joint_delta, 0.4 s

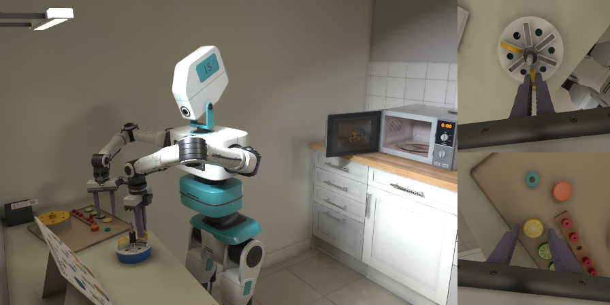R joints 109 82 -120 120 -94 78 -18, 357 -384 42, 0 0 -100, 82 -57 0, 55. L joints 113 12 -113 103 -71 68 23, 390 10 103, 0 0 -100, -86 -51 0, 8. Torso joints 389. Base. Camera 1006 1203 778, -64 -72 -27, -74 67 -3

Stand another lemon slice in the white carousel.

R472494489493480466503500 L487487495484493494499497 B500500500
